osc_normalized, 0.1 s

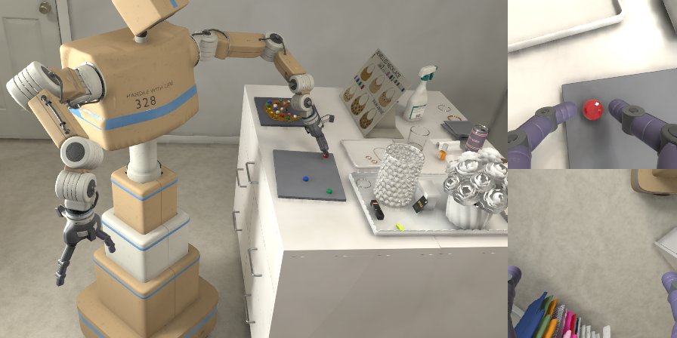R 405 -525 176, 0 0 -100, 0 100 0, 126, tips 0 -74 146, 0 74 147. L 451 568 47, 45 30 -84, 56 -83 0, 28, tips 0 23 146, 0 -22 146. Base. Camera 1188 -994 1071, -47 68 -56, 78 62 9

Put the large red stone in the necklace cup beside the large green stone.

[0.000, 0.000, 0.000, 0.000, 0.000, 0.000, -1.00, 0.000, 0.000, 0.000, 0.000, 0.000, 0.000, 0.000, 0.006, -0.039, 0.000, 0.000, 0.000, 0.55, 0.000, 0.000, 0.000, 0.000, 0.000, 0.000, 0.000, 0.000, 0.000]
